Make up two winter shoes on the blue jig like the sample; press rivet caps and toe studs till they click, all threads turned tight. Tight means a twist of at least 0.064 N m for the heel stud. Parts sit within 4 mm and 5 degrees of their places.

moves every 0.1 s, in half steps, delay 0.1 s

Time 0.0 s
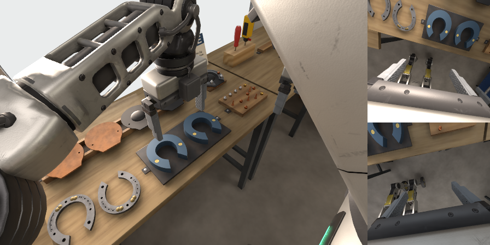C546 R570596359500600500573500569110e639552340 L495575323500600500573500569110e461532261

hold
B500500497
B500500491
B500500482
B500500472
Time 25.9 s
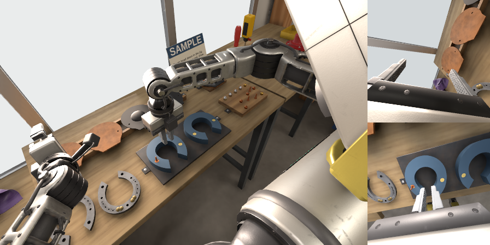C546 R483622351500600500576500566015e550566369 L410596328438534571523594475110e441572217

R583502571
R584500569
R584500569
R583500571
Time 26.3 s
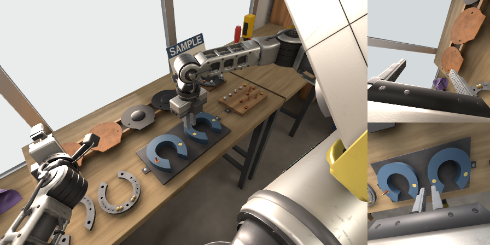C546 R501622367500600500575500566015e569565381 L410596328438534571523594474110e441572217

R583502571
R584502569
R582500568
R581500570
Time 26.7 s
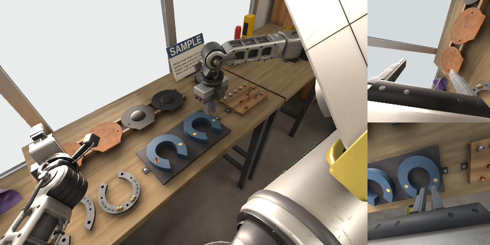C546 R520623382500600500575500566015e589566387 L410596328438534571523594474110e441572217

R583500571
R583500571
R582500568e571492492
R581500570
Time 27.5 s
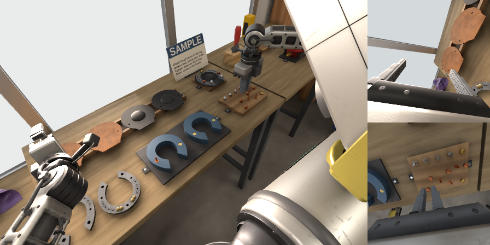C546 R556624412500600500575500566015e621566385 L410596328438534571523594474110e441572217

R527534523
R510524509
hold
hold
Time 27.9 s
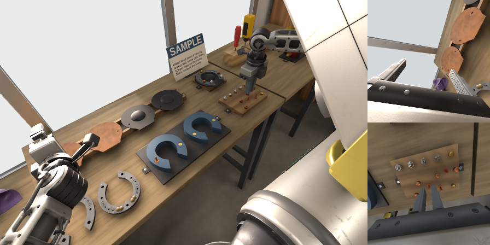C546 R561630417500600500575500566015e625569383 L410596328438534571523594474110e441572217

hold
R500516500
R501530498
R501532498
R498524499
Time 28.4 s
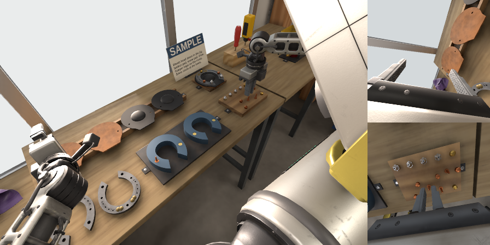C546 R561633417500600500575500566015e625570383 L410596328438534571523594474110e441572217

R500514500
R500504500
hold
R500500500500500500485
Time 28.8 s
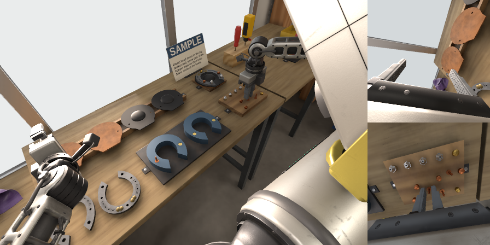C546 R561636417500600500575500566015e625571383 L410596328438534571523594474110e441572217

hold
hold
hold
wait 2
R498472499
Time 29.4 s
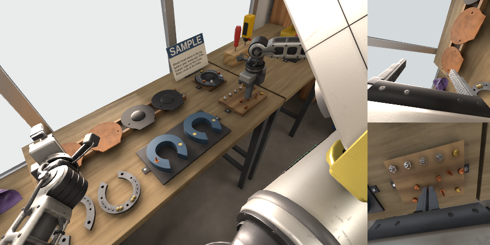C546 R561636417500600500575500566004e625571383 L410596328438534571523594474110e441572217

R493446494
R473438477
R451446460
R431466444e461482511
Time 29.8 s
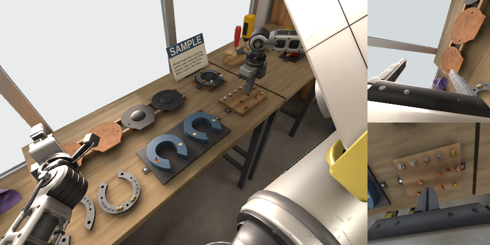C546 R559627415500600500576500566004e624568384 L410596328438534571523594474110e441572217

R421486435e448488514
R418496432e440496513
R416500431e432500511
R416502431e429498508
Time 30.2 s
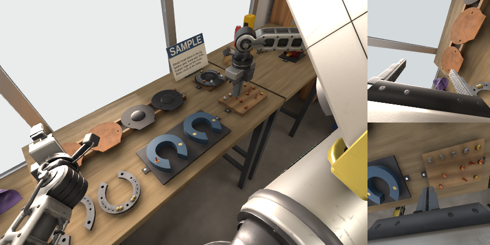C546 R542622401500600500575499566004e613566387 L410596328438534571523594475110e441571217

R418500432e424500504
R418498432e423500500
R418500432e420498495
R416500433e414498489
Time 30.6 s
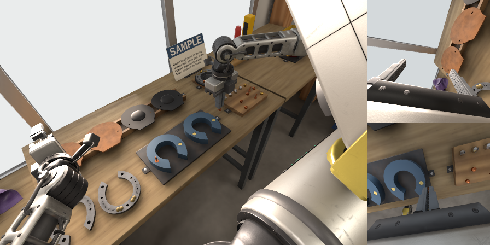C546 R524622386501600500575499566004e596566388 L410596328438534571523594474110e441572217

R416500433e415498483
R418500432
R418500432
R419506434
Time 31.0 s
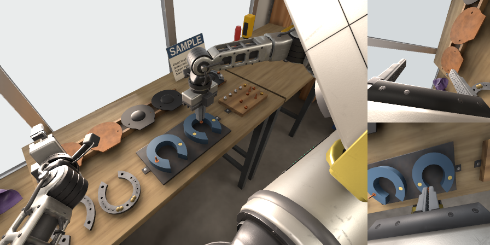C546 R506622371501600500576499566004e576565384 L410596328438534571523594474110e441572217

R426514438
R447522455
R470528474
R488520492
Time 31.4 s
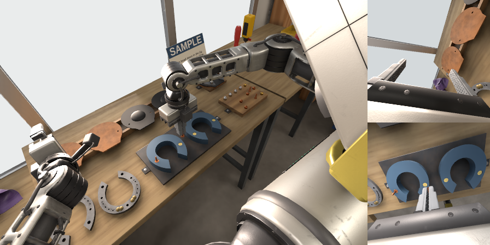C546 R490625358501600500575499566004e560567376 L410596328438534571523594474110e441572217

R496506499
hold
hold
R502512501
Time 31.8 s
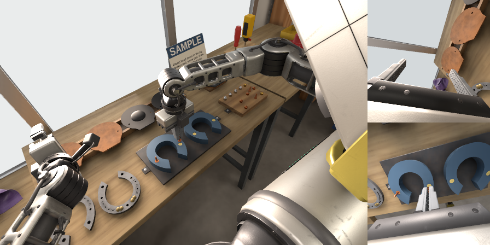C546 R489628357500600500575500566004e558568375 L410596328438534571523594474110e441572217

R502526501499498502500
R500528500
R500520500500500500500
R500510500
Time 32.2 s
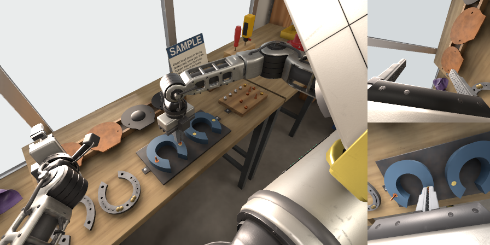C546 R489632357499600500575501566004e559571375 L410596328438534571523594474110e441572217

hold
hold
R500500500500500500511
hold
hold
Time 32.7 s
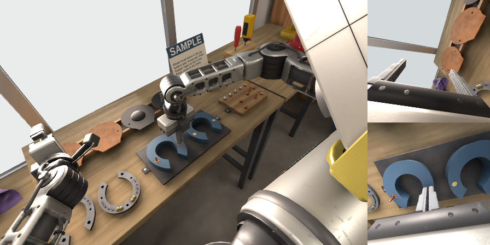C546 R489633357500600500575500566004e558571375 L410596328438534571523594474110e441572217

hold
R502488501
R503466503
R517452513
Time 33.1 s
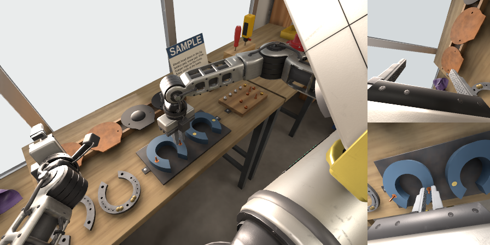C546 R489632357500600500575500566015e559571375 L410596328438534571523594474110e441572217

R541454531
R563468548
R576484560
R581496564
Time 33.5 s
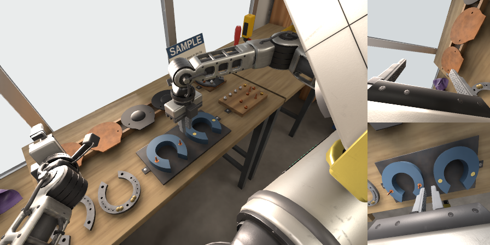C546 R497623364499600500575500566015e568566380 L410596328438534571523594475110e441572217

R583500564
R584500562
R582500562
R581500564
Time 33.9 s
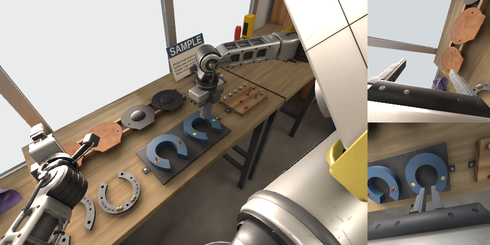C546 R515622378499600500575501566015e587566387 L410596328438534571523594474110e441572217

R583502564
R583502564e578494498
R581500564
R581498564
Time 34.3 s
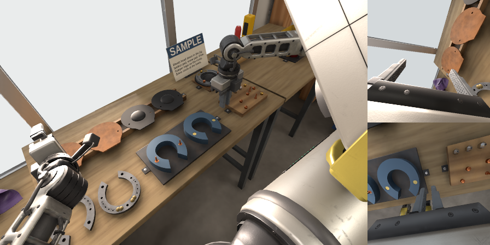C546 R534623392499600500575501566015e606566387 L410596328438534571523594475110e441572217

R583500564
R583500564
R581500564
R580506561
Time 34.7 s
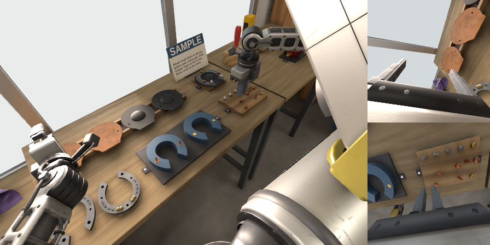C546 R552622406499600500575501566015e621566385 L410596328438534571523594474110e441572217

R576516560
R561526547
R538534528
R517530513
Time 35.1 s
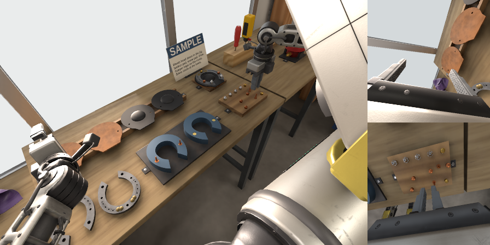C546 R568626418499600500575501566015e630568381 L410596328438534571523594474110e441572217

hold
hold
hold
hold
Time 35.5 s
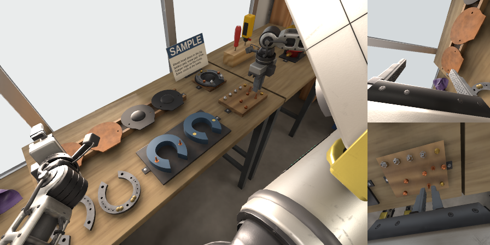C546 R570629420500600500575500566015e631569381 L410596328438534571523594474110e441572217

R500518500
R500532500
R500534500
R500524500
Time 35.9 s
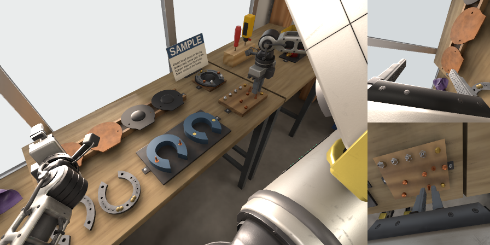C546 R570633420500600500575500566015e631570381 L410596328438534571523594474110e441572217

R500514500
R500504500
hold
R500498500500500500485
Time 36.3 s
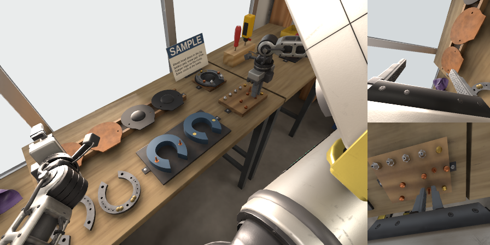C546 R570636420500600500575500566015e630571381 L410596328438534571523594474110e441572217

hold
R500500500
hold
hold
hold
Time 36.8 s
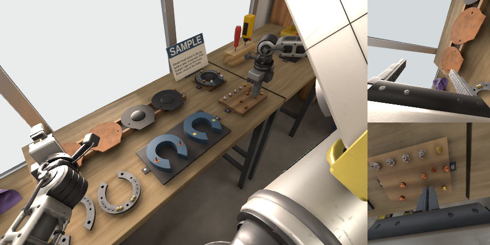C546 R570636420500600500575500566004e630571381 L410596328438534571523594474110e441572217

R499472498e502482501
R492444493
R469436478
R445446459
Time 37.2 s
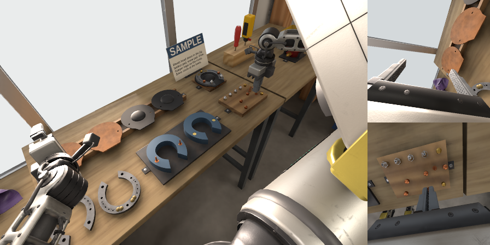C546 R569629418500600500575500566004e631568381 L410596328438534571523594475110e441572217

R427466445
R414488437
R411498434
R411500434
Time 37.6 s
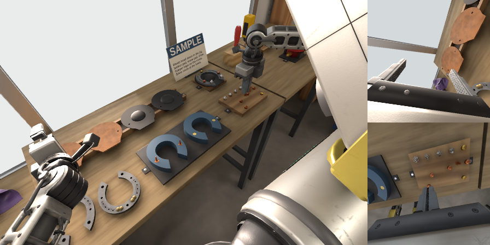C546 R552622406500600500575500566004e622566384 L410596328438534571523594474110e441572217

R412500432
R412500432e424496511
R411500434e417494507
R413500434e412494501
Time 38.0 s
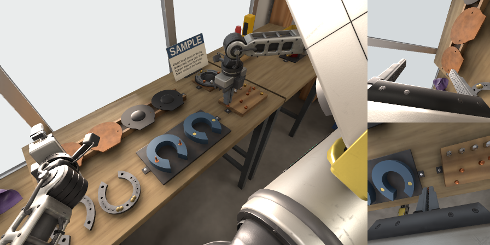C546 R532622391500600500575500566004e607566387 L410596328438534571523594475110e441571217

R413502434
R411500434
R413504434
R420512439
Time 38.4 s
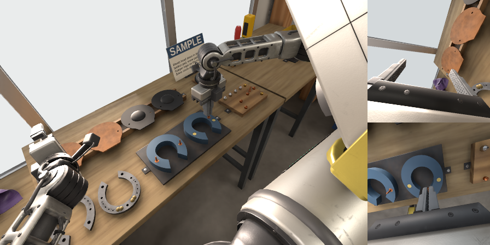C546 R513623377500600500575500566004e587565387 L410596328438534571523594474110e441572217

R442522458
R468528476
R486520490
hold
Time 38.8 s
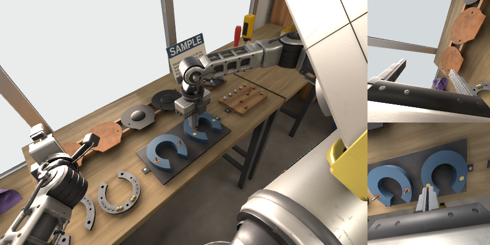C546 R502627369500600500575500566004e573568383 L410596328438534571523594474110e441572217

hold
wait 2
R499514502
R499526502500502500500
R502526501
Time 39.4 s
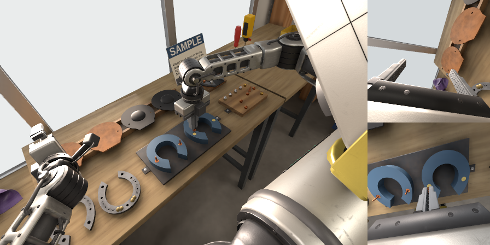C546 R501629369500600500575500566004e572569383 L410596328438534571523594475110e441572217

R502520501
hold
R500504500
hold
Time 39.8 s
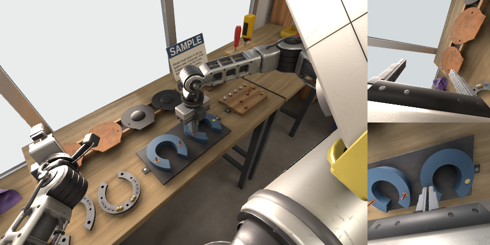C546 R502633369500600500576500565004e572571383 L410596328438534571523594474110e441572217

hold
R500500500501500498511
hold
hold
hold
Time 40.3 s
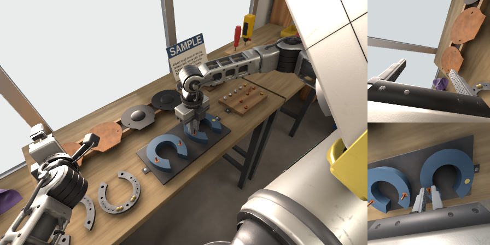C546 R502633369501600500576499565015e572571382 L410596328438534571523594474110e441572217

R500488500
R501464502
R514452515
R539456537500502500500
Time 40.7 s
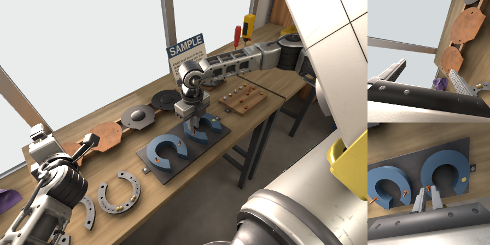C546 R502628369500600500576500566015e572569383 L410596328438534571523594474110e441572217

R558468557
R569484569500502500500
R572496574500504500500
R574500574500504500500
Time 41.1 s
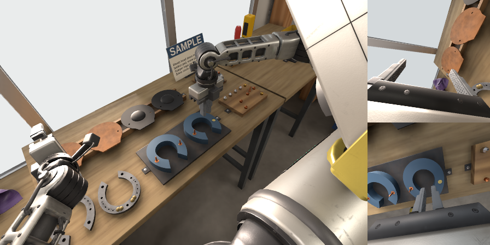C546 R515622382500600500577500564015e585566386 L410596328438534571523594475110e441572217

R574500574500504500500
R574500574
R574500574500504500500e565496499
R574500572e557496496
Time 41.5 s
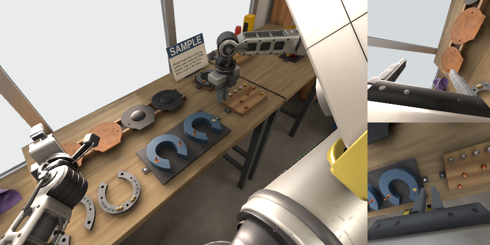C546 R532622398500600500578500562015e601566388 L410596328438534571523594475110e441572217

R574500572501504498500e554498493
R574502574501504498500e546500493
R572500574500504500500
R574500574500504500500
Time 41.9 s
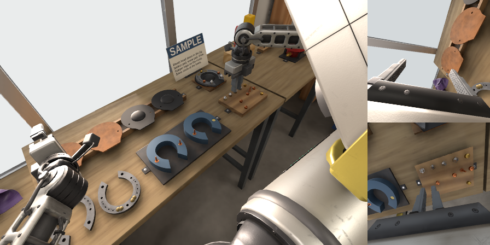C546 R548623414500600500580500560015e613566386 L410596328438534571523594474110e441572217

R573506572
R569516569501502498500
R555526554502504501500
R532534532502502501500
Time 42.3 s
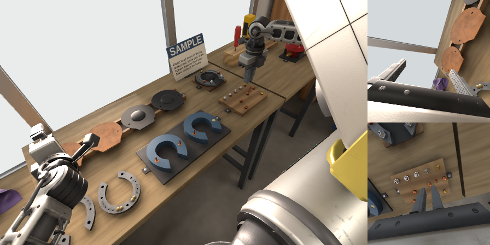C546 R564625430500600500582500558015e620567385 L410596328438534571523594474110e441572217

R514528515
hold
R500502500
hold
